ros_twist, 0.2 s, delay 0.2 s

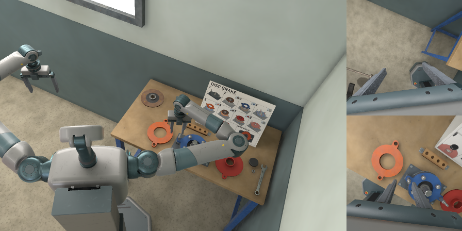R 385 -423 135, -1 0 -100, -11 -99 0, 53. L 596 323 269, 0 0 -100, 0 -100 0, 128. Base. Camera -464 -218 1442, 59 -12 -80, -8 -99 8

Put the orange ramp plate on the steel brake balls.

right_twist: {linear: {x: 0.018, y: 0.014, z: -0.135}, angular: {x: -0.03, y: -0.01, z: -0.13}}
right_gripper: {position: 0.053}
left_twist: {linear: {x: 0.000, y: 0.002, z: -0.001}, angular: {x: 0.00, y: 0.00, z: 0.00}}
left_gripper: {position: 0.128}
cmd_vel: {linear: {x: 0.000, y: 0.000}, angular: {z: 0.00}}
